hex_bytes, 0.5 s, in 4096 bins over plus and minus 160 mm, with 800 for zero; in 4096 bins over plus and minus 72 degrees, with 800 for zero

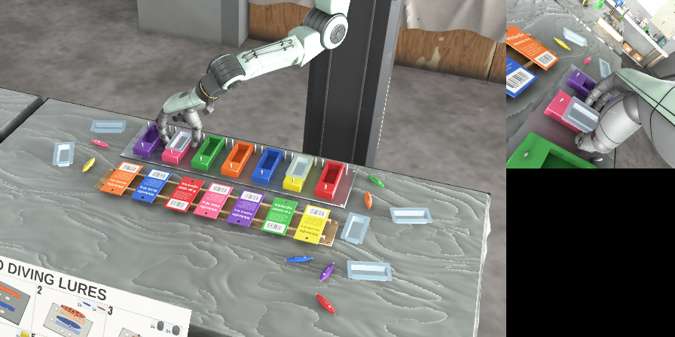R -175 1078 1488, -3 100 1, -94 -3 33, 56, tips 19 18 149, 31 92 150, 9 93 150, -13 49 76. Base. Camera 1113, 1 62 78, 100 -2 0

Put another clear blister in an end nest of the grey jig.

8077F170E8008017F27947FF81380080080080080080080080080181D800800800
